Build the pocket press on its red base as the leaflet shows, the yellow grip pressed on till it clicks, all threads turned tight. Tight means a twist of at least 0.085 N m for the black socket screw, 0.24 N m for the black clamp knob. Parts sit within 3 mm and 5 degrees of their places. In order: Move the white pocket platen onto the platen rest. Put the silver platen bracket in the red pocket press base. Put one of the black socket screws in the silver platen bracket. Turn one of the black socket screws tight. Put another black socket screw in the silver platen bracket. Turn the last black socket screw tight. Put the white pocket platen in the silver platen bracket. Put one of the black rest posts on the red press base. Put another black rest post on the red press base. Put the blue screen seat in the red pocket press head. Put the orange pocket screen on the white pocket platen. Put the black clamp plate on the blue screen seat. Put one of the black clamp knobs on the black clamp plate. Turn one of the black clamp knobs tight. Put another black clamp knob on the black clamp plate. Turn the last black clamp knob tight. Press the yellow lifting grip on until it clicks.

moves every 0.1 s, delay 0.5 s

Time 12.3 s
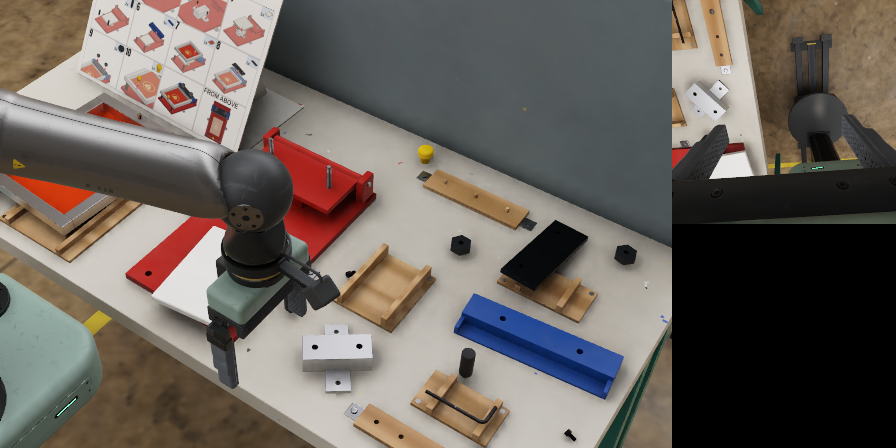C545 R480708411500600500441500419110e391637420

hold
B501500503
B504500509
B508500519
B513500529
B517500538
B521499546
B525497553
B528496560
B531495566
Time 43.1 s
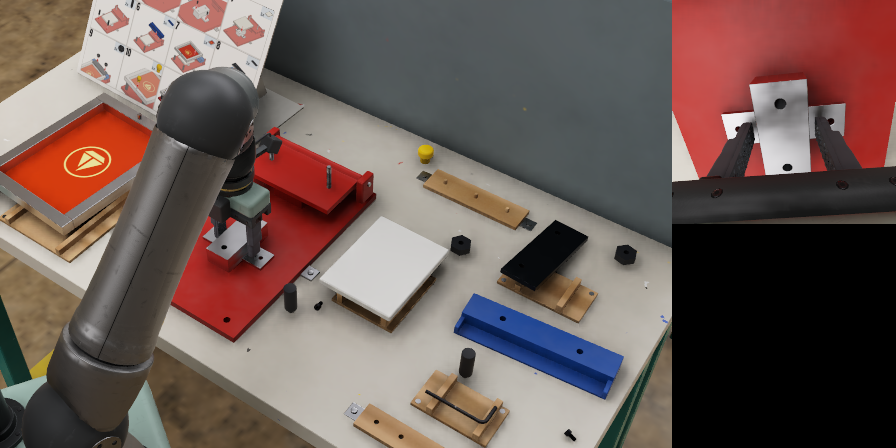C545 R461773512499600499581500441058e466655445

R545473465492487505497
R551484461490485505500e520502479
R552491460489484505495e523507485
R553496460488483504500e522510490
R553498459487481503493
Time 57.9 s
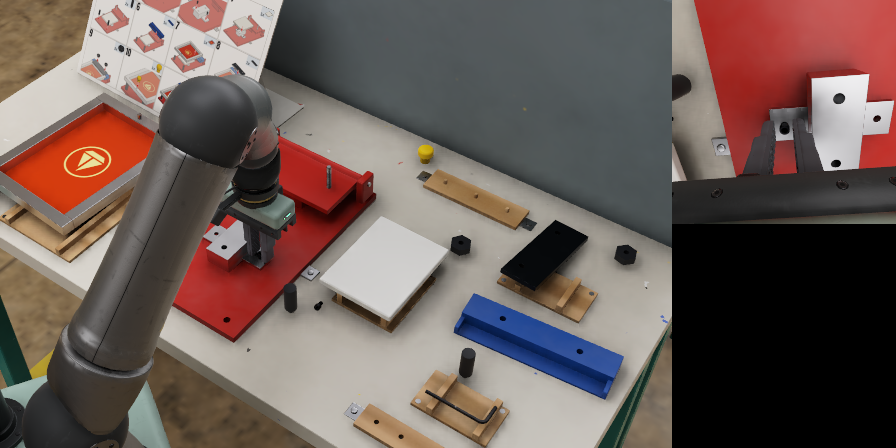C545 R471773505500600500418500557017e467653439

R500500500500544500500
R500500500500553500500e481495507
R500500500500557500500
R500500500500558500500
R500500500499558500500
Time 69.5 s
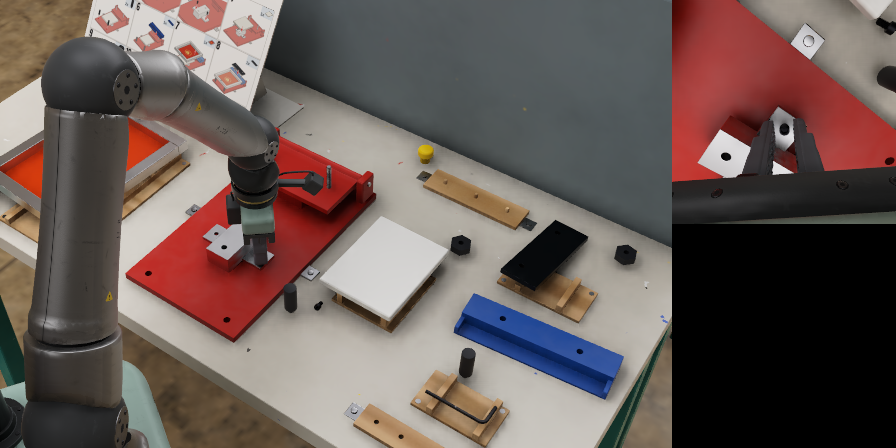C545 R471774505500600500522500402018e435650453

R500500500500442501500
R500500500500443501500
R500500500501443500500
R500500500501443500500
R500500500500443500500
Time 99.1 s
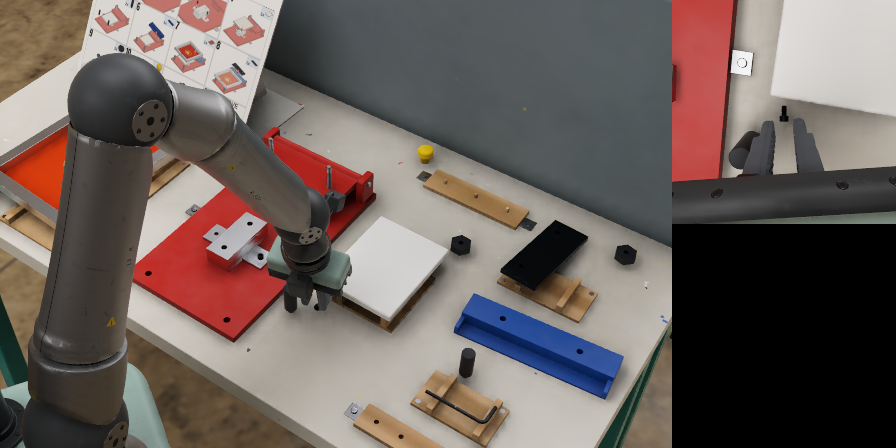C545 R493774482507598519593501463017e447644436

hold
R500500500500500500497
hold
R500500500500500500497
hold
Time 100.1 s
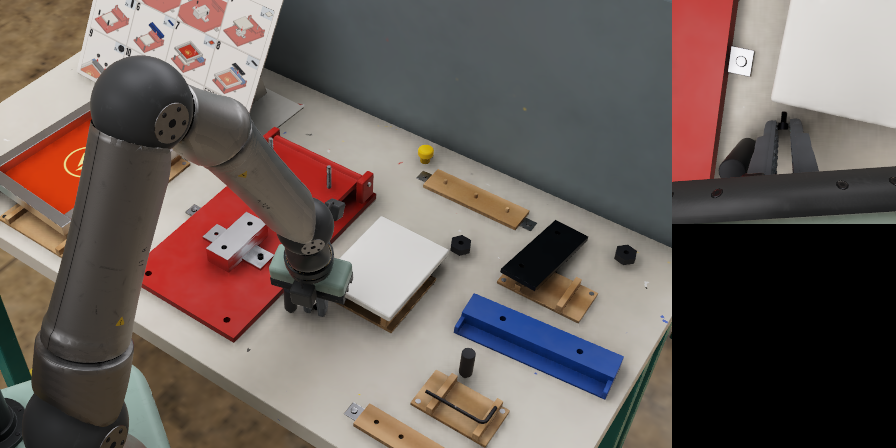C545 R493778482505598520594502467011e452645438

R499497495500500500507
R499492491
R499487488
R499477490498498501500
R497468495495495502500
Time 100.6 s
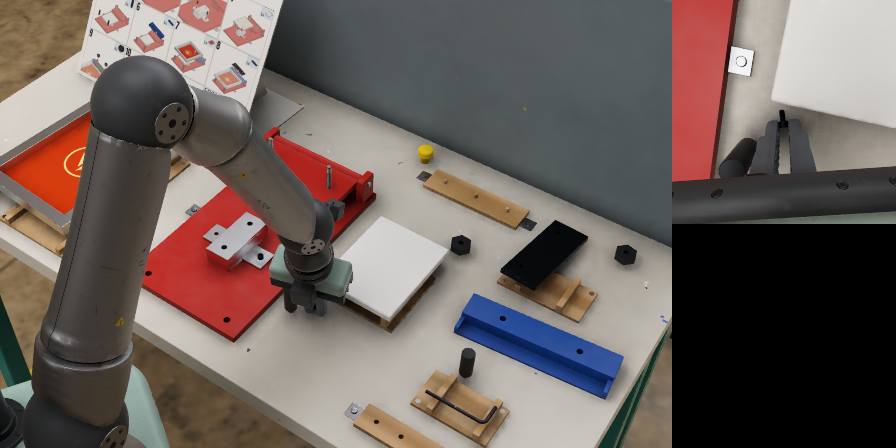C545 R493778482505598520594502467009e452645438

R489466505488491503500
R481469515482486504500
R475478522479483504500
R472487524477481503500
R472493526476480501500
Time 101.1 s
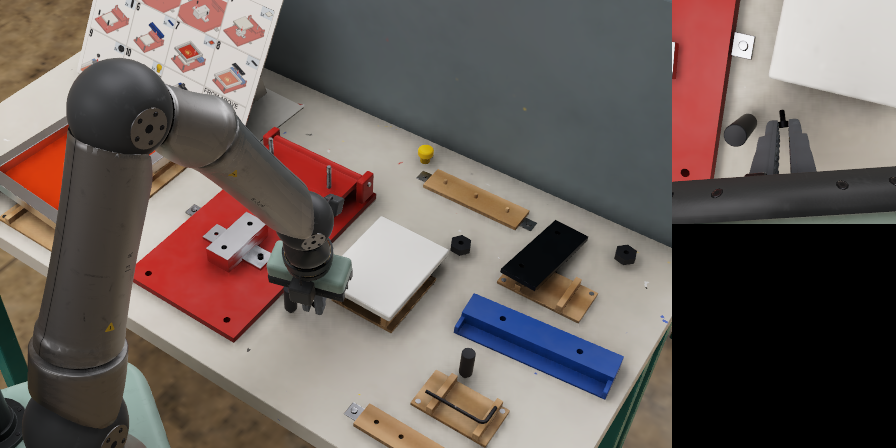C545 R492770477504598518595502469009e447642432

R473495526476480499500
R475497524477481497500
R476498523477481496500
R477498523478481495500e478528540
R478499524479481493500
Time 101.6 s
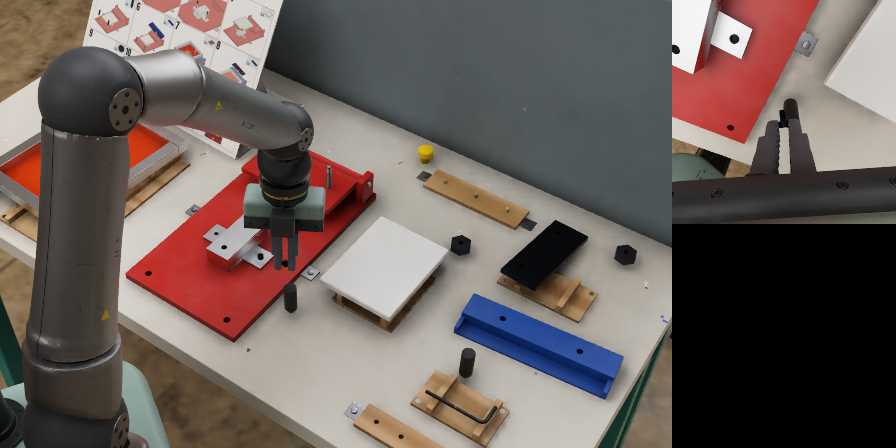C545 R480757487498598482600502498009e439643438

R478500525480481491500
R479503526481482490500
R478507527482483489500
R479512528484483489500
R483519523487486490500
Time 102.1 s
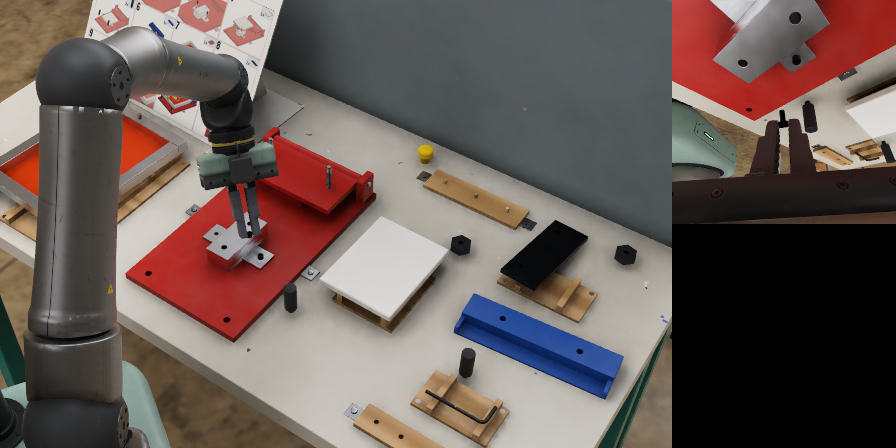C545 R468755499516583447595502531009e431655460

R488523516490489491500
R494521508494493494500
R498515503497497498500
R501508500499499500500
hold
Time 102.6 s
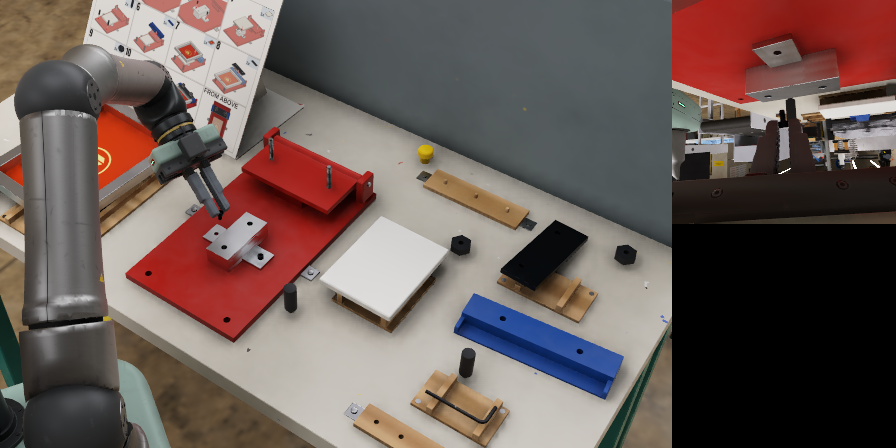C545 R455759515553553433578501563009e416675478

hold
R500500500501500500500
hold
hold
R500501500
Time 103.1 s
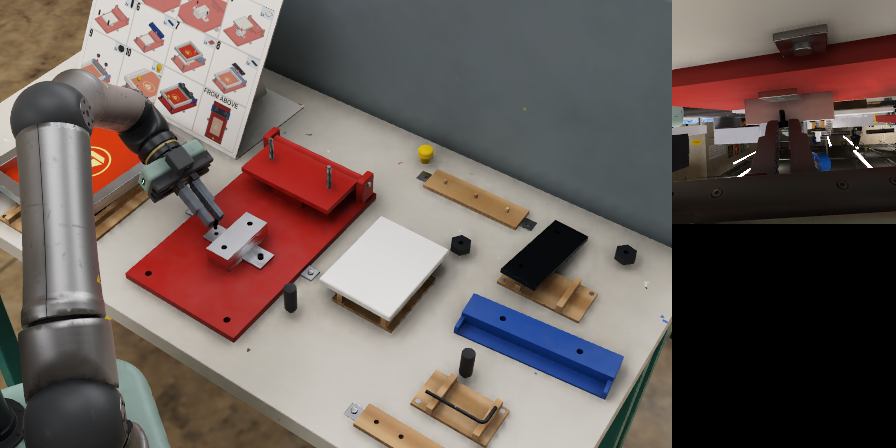C545 R453767518562542434572501569009e411688485

R500502500
R499504500
R499505500
R499507500
R500508500
R500507500
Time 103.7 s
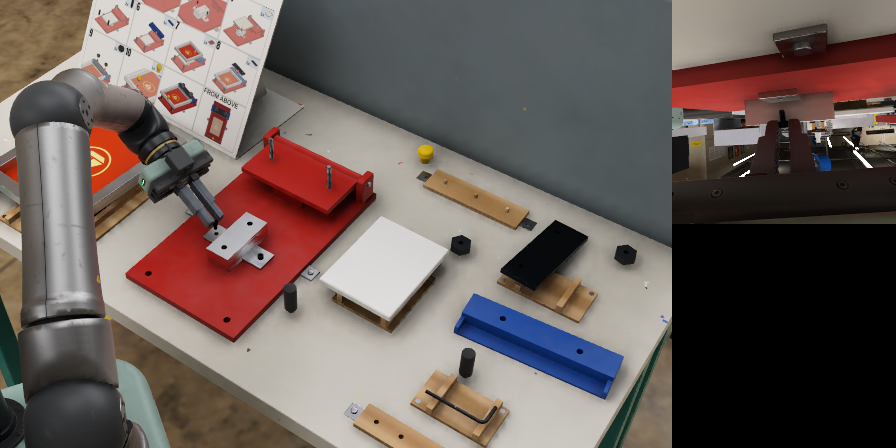C545 R453767518562543435572500569009e411688484

R500504500
R500502500
hold
hold
R500502499
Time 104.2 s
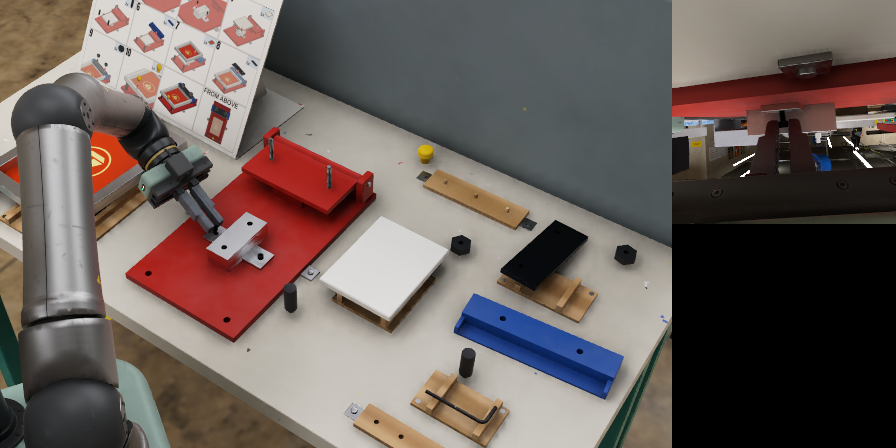C545 R452771518562543435572500569009e411690485

R501502499
hold
R501502500
hold
R500502501
hold
R499502501
hold
R499502500
R499502499
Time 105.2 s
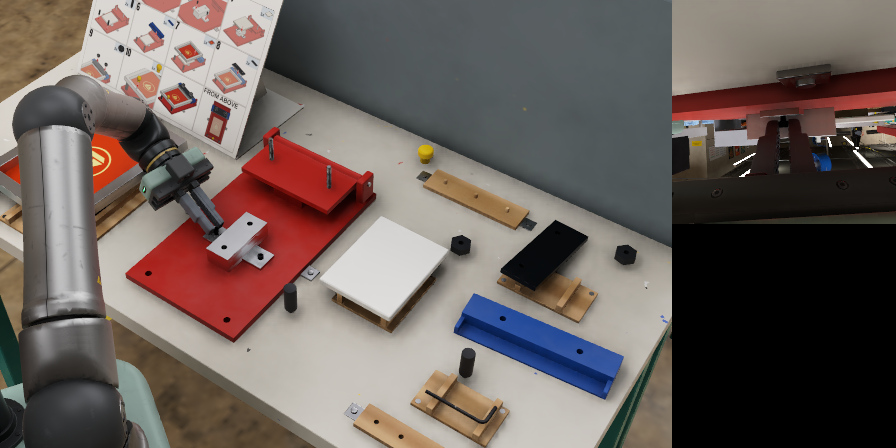C545 R452771518562543435572500569009e411691486

hold
R499502498
R500502498
hold
R501501499
hold
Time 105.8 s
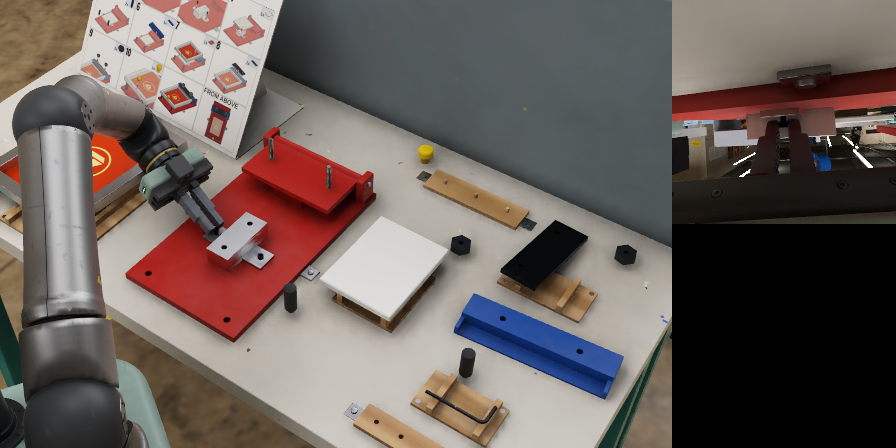C545 R452771518563543435572500569009e410690486

hold
hold
R502501498
R502501499
R502501500
R502501501
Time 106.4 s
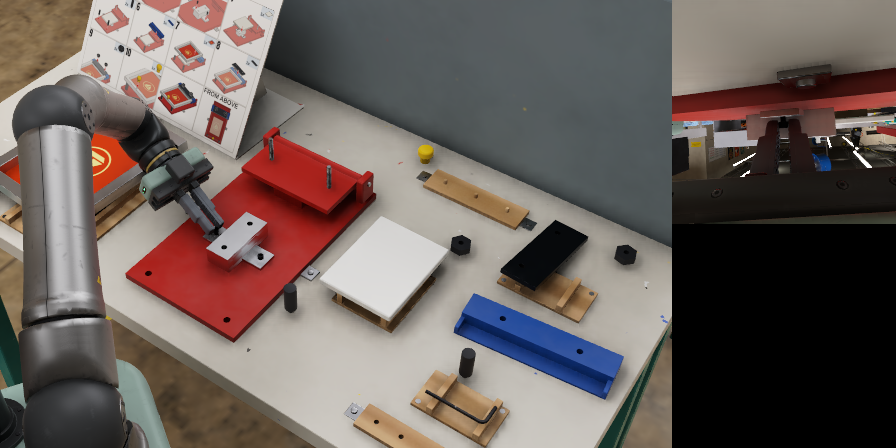C545 R452771518562543435572500569009e411690486

hold
R501501502
R500501502
R499501502
hold
R498501501
R498501500
hold
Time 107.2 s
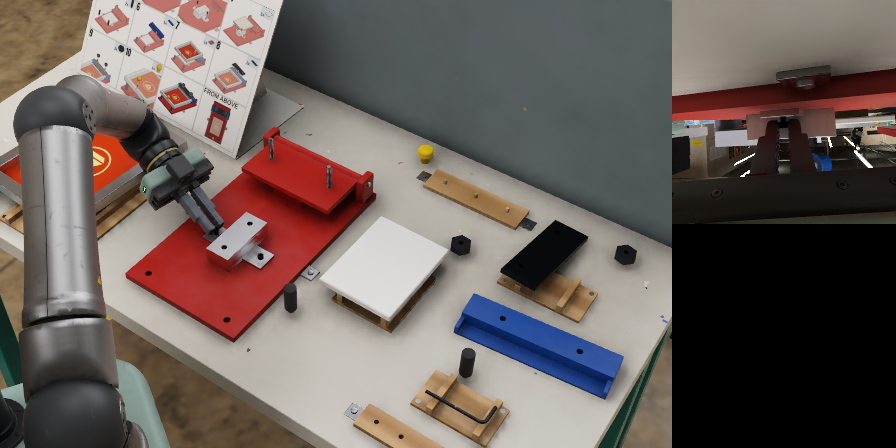C545 R452771518562543434572501569009e411691486

R498501499
R498501498
R499501497
R500501497
hold
R501501498
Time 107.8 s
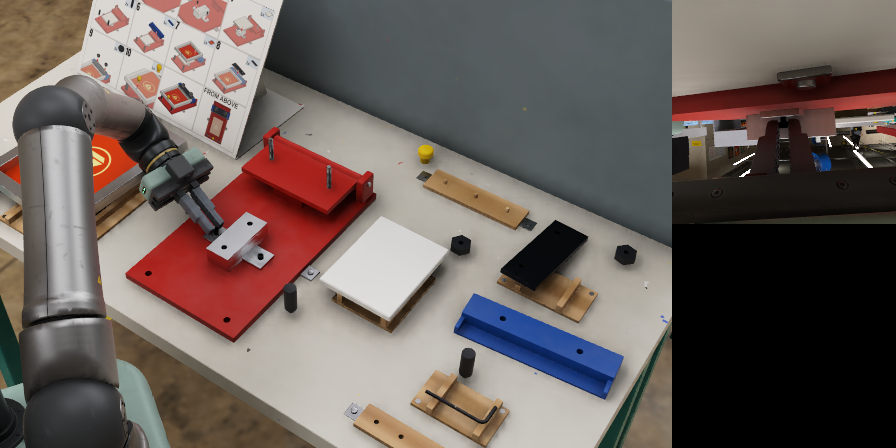C545 R452771518563543435572500569009e411691486

R502501498
hold
hold
hold
R503501498
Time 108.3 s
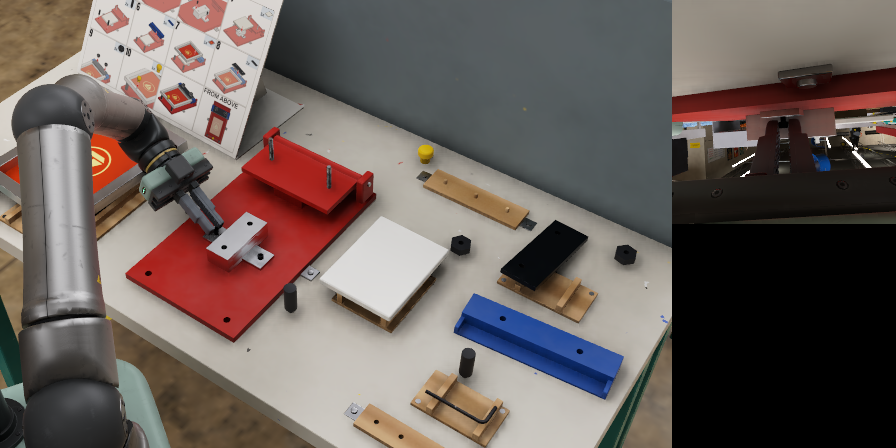C545 R452772518563543435572500570009e410690485

hold
R503501499
R503501500
R503501501
R502501502
R502501503
R501501503
R500501503
R499501503
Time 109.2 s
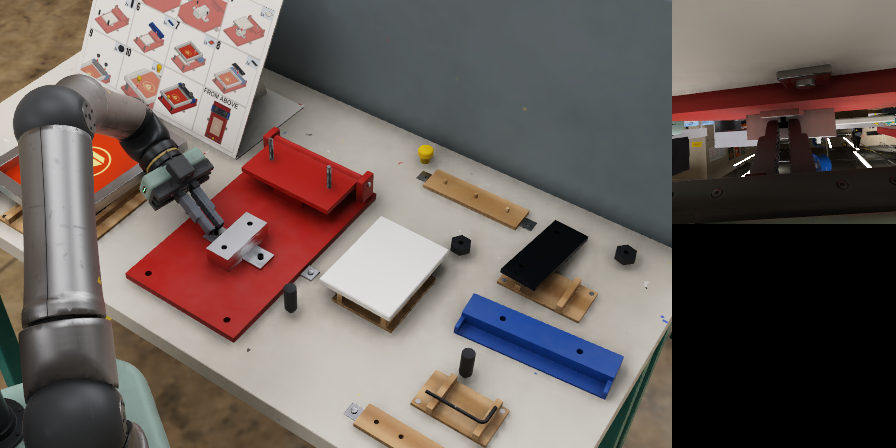C545 R452772518562543435572501569009e411690486

R498501503
R497501502
R497501501
R497501499
R497501498
hold
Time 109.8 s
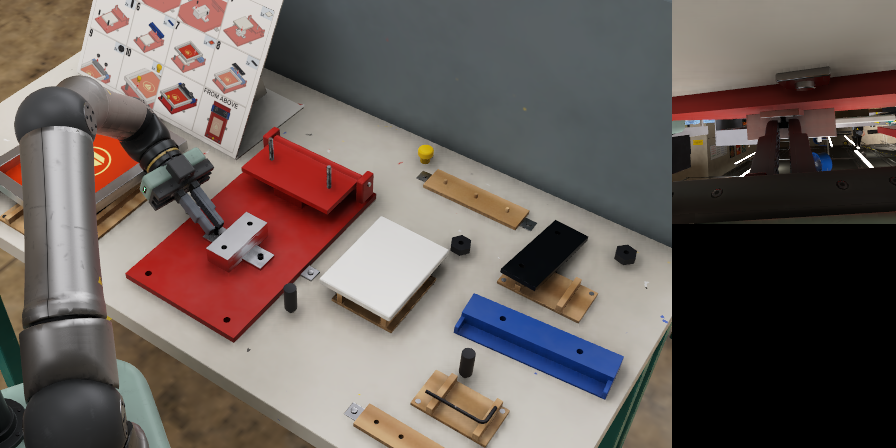C545 R452772518562542434573501569009e411691486

R498501497
R499501496
hold
R500500496
R501500496
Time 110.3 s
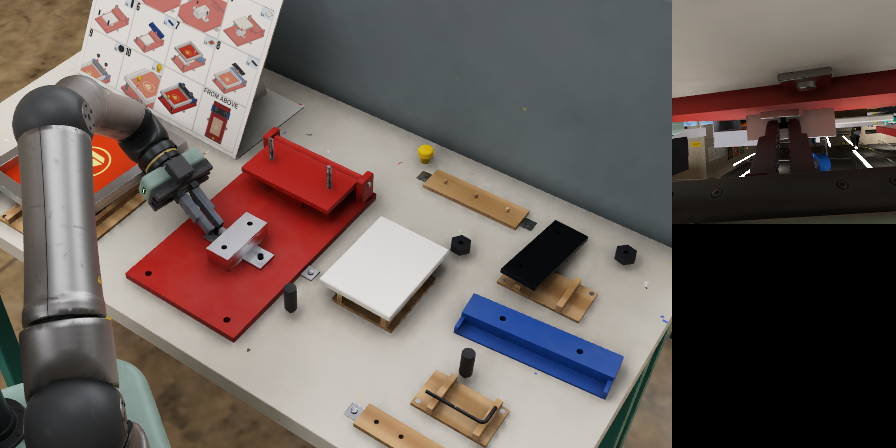C545 R452772518563543435572500570009e410690486

R502501496
R503501497
hold
hold
R499500500
R495500503
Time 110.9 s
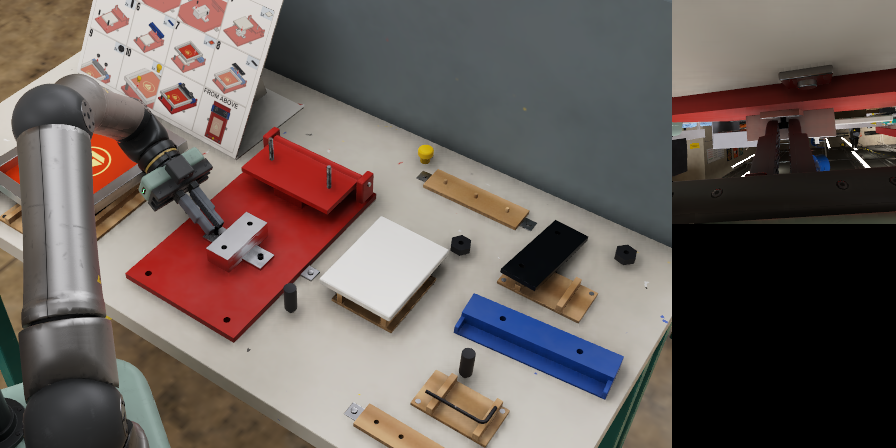C545 R452772518563544436572500570009e411690485

hold
hold
hold
R497500501500500501507
R497500501500500500510
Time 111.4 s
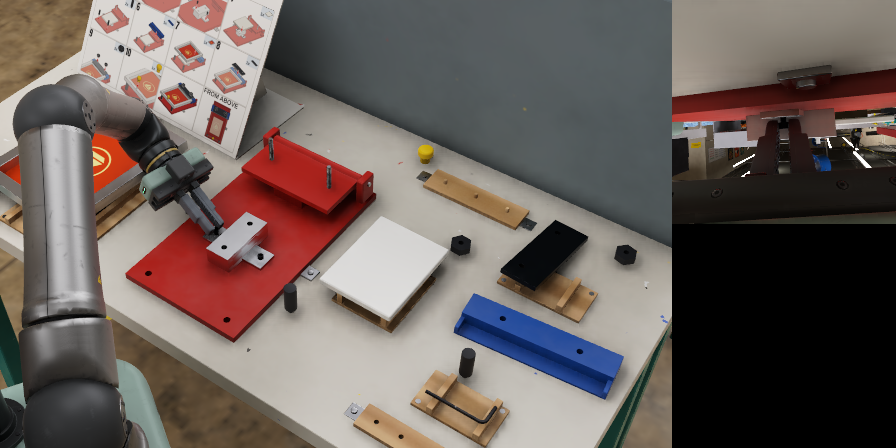C545 R452772518562543435572500569009e411690486

R498500500500500500509
hold
hold
hold
hold
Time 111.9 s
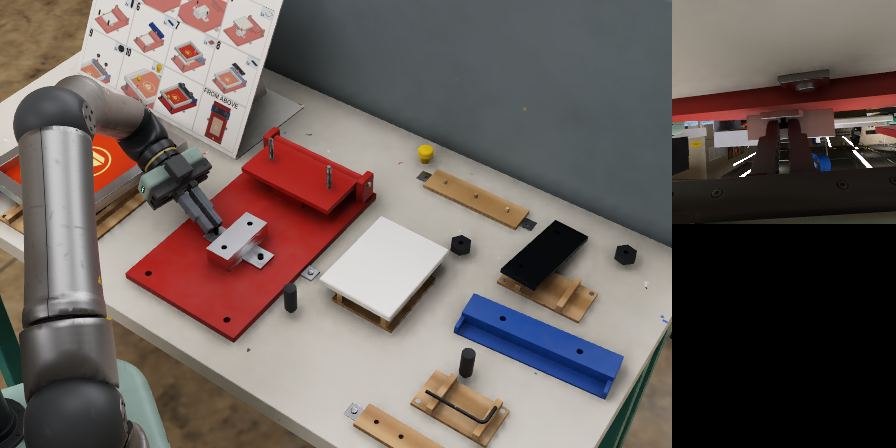C545 R452772519563543435572500569008e411691486

R500500500502495502500
R500500500504489505500e492479489
R499500499506482509500
R500501500508477511500
R500501499508474513500
R500500499507473515500
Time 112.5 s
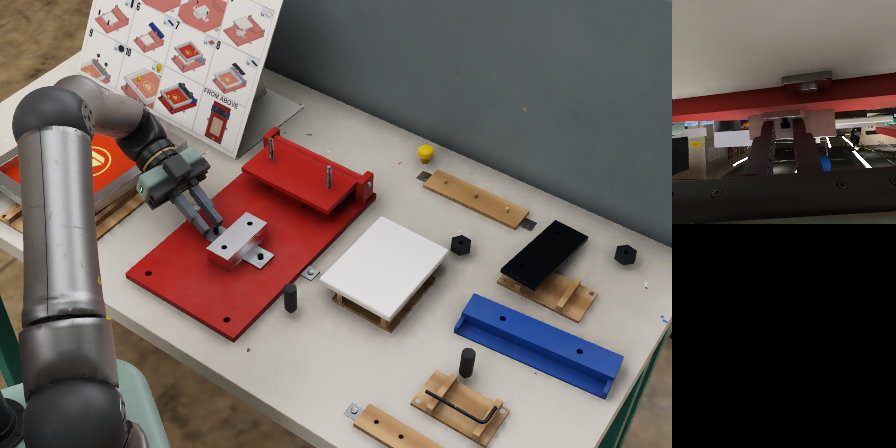C545 R451772519563543435572500569017e410691486

R500500500506472516500
R501501500504471517500
R501501500502470518500
R500500500500469519500
R500501500497468519500
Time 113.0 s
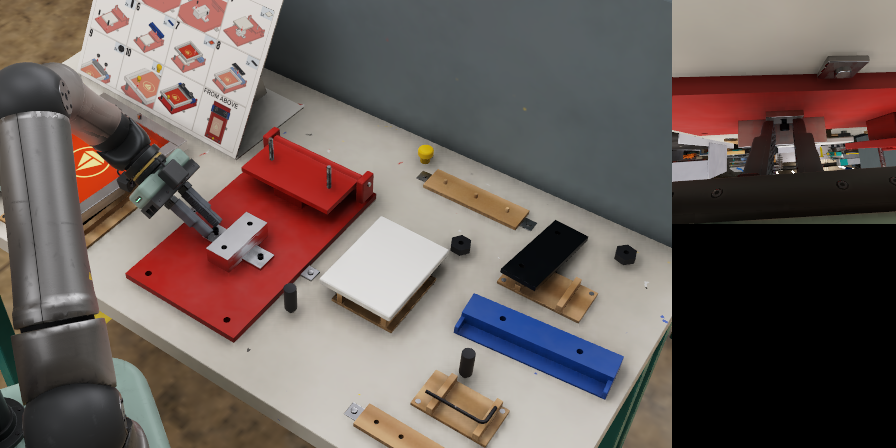C545 R451772519572561465543501590017e408673475

R501501500495467519500
R501501501493468518500
R501500501491468517500
R500501501489467516500
R501501501486466515500
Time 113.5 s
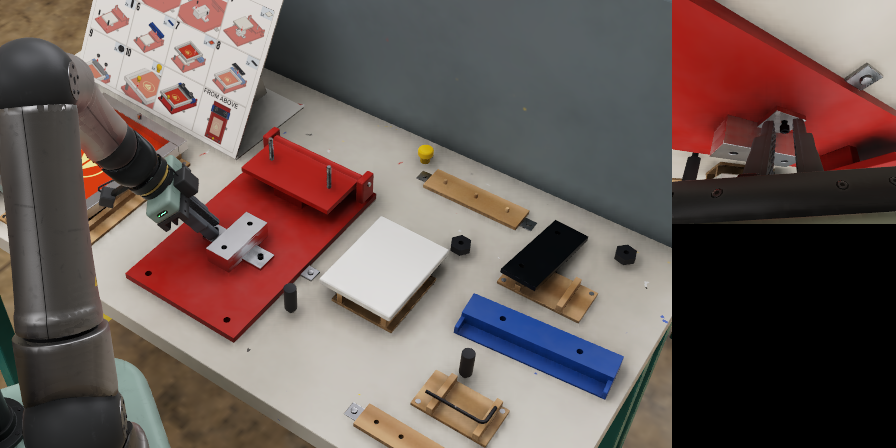C545 R452772519555583506487501599017e419653458

R500501501486469512500
R500501501489476509500
R499500500492484505500
R500500500496493502500
hold
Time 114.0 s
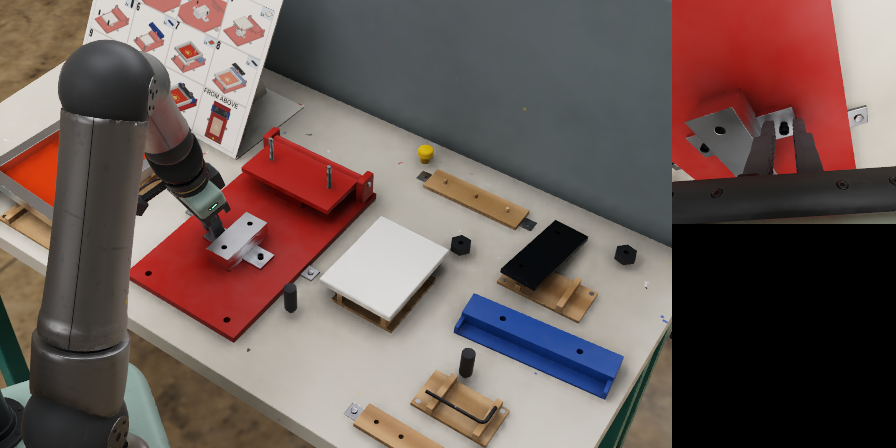C545 R452773519516598515431501573017e444649449

hold
hold
R500500500500500500483
hold
hold
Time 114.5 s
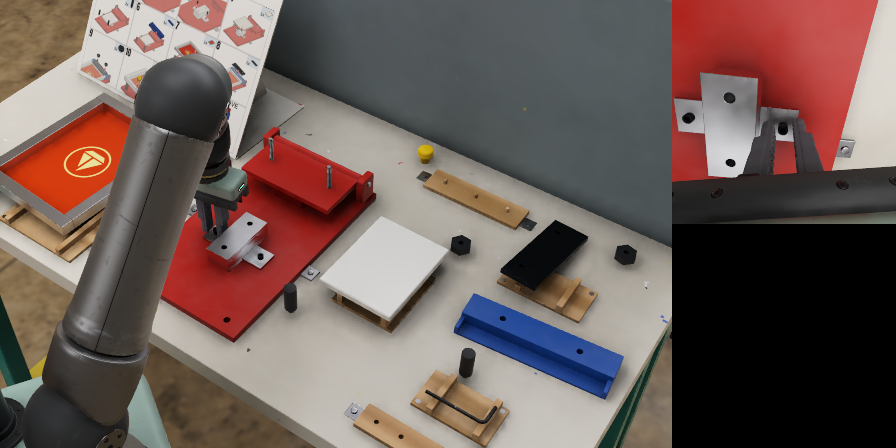C545 R452773519500600500409500541017e459655451

hold
R500500501500508500500
R500500501500523500500e489498502
R500501501500538500500
R500501501500550500500
R500501501500556500500
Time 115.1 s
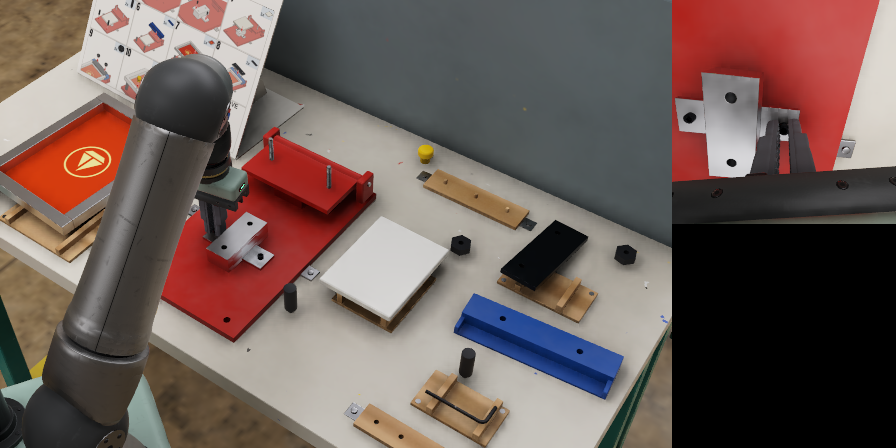C545 R452773519500600500409500541008e459655451

R500501501500558499500
R500501501500558499500
R500501501500558500500
R500501501500558500500e480498505
R500501501499558500500
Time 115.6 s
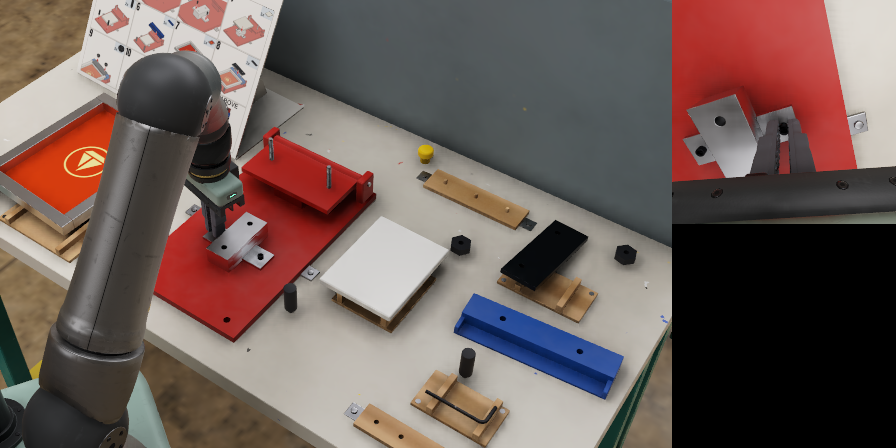C545 R452773519499600500442500582008e454654452

R500501501499558500500
R500501501500558500500
R500501500500558500500
R500501500500558500500
R500501500499559499500
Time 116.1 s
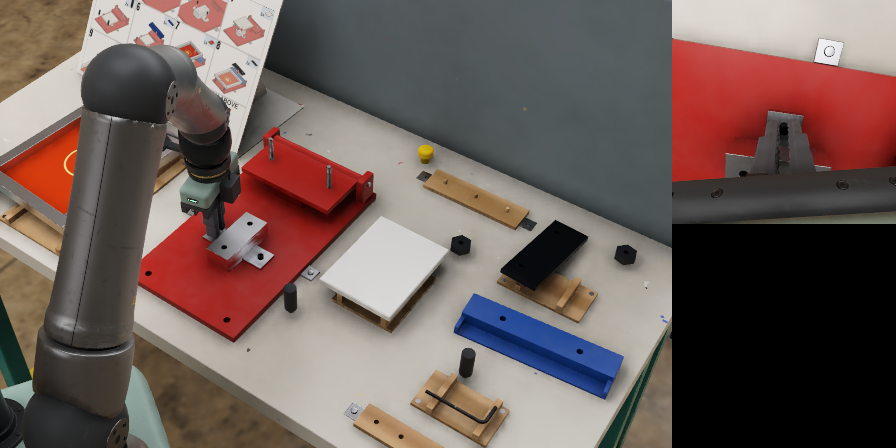C545 R452773519499600500547500589008e444652454

R500501500499558500500e479503506
R499501500500557500500
R499501500500557499500
R499501500500558500500
R499501500499558500500
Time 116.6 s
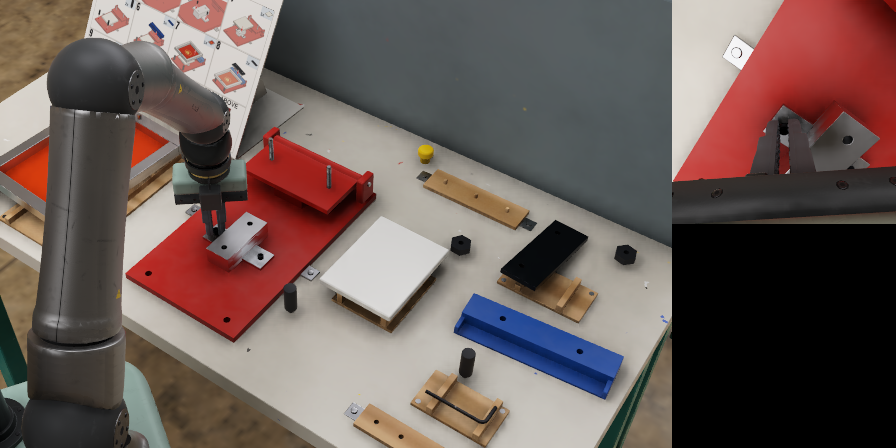C545 R452773519499600500600501509008e435652455

R499501500499558500500
R499501500500557500500
R499501501500557500500e479507506
R499501501500558500500
R499501501500558500500
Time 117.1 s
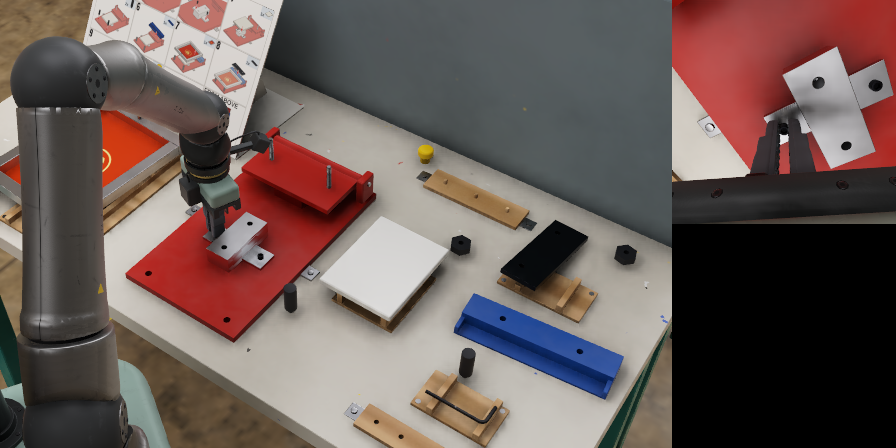C545 R452773519500600500543500410008e425653458

R499501501500558500500
R499501501500552500500
R499501501500544500500e482510506
R500500501500530500510
R500500501500513500509
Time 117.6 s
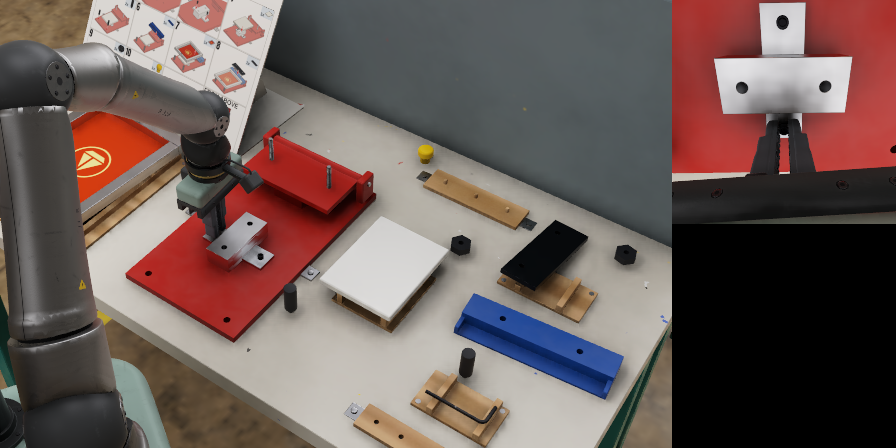C545 R452773519500600500439499421008e414657461

R500501500
hold
R500500499500491500500
R501500499500477500500
R501500500500462500500
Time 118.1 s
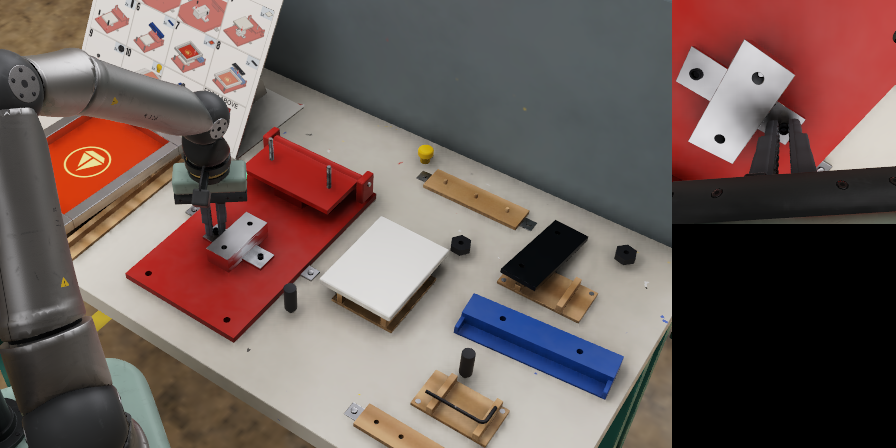C545 R452773519499600500400499497018e405661463

R500500501500451500500
R500500500500445500500
R500500500500443500500
R500500500500442500500
R500499500501442501500e517494495
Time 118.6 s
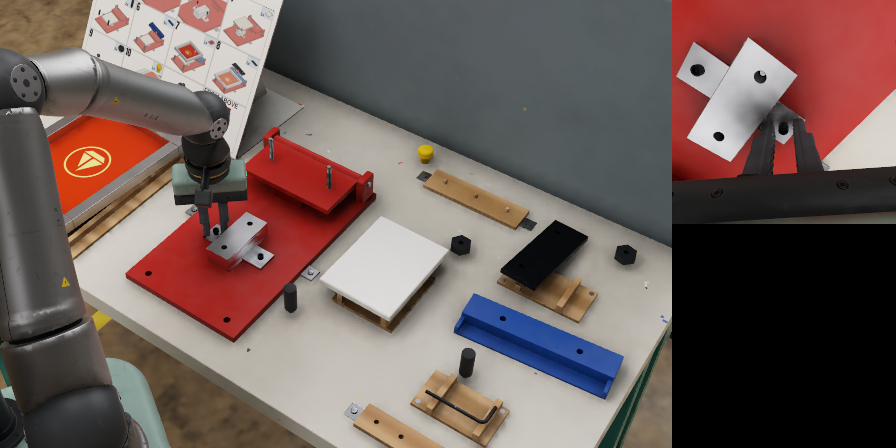C545 R452773519499600500401499483017e407660463

R500500500500442501500
R500500500500442500500
R500500500501443500500
R500500499500443500500
R500500500500442500500
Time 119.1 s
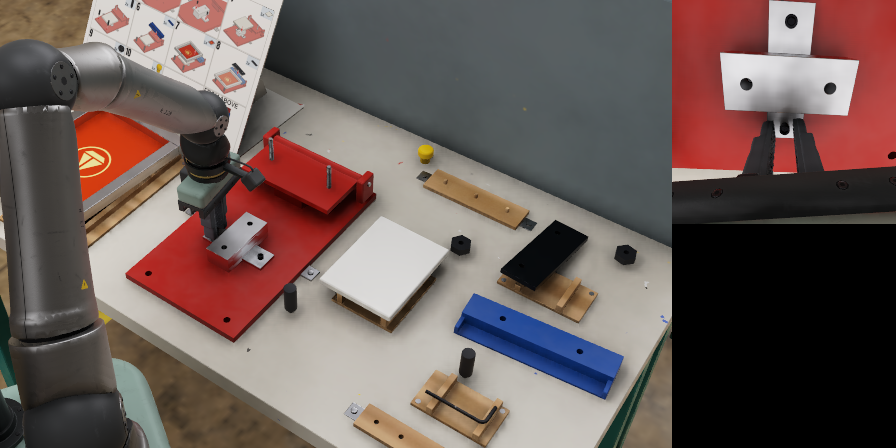C545 R452773519500600499464499407017e417656460

R500500500500442501500
R500500500500443501500
R500500500500443500500
R500500500501443500500e514499497
R500500500500443500500
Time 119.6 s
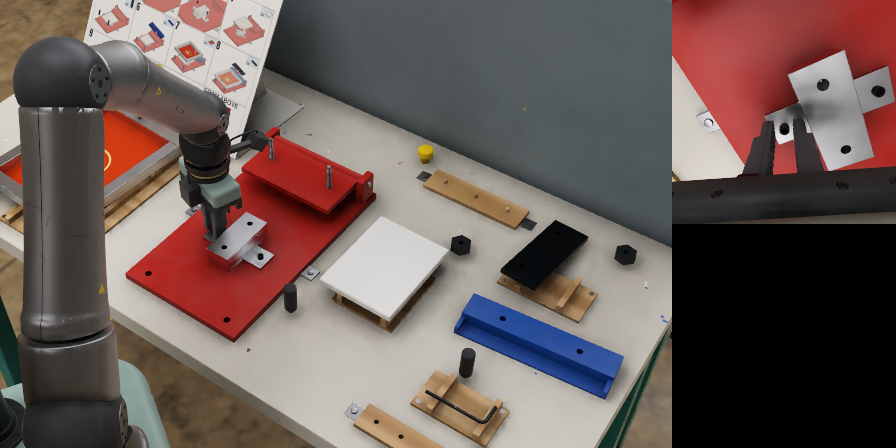C545 R452773519500600500559500419017e427653457

R500500500500442500500
R500500500500442500500
R500500500500443500500
R499500500500443501500
R500500500500442501500
